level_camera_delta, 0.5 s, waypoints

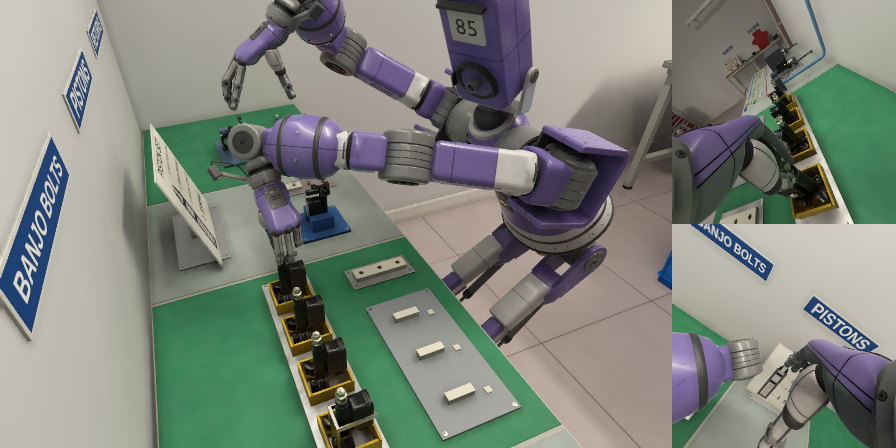R -159 309 844, 0 100 0, -94 0 -35, 96, tips 15 -12 123, 21 106 124, 4 106 125, -13 107 122. L -132 554 656, 1 100 0, -51 0 86, 10, tips 15 -34 124, 24 -59 125, 6 -58 126, -10 -40 66. Base. Camera 1491, -2 59 80, 100 4 0

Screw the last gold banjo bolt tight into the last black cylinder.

R500500500 L500500500501558501490t500490498i499506499m500505499r500500498 B500500500
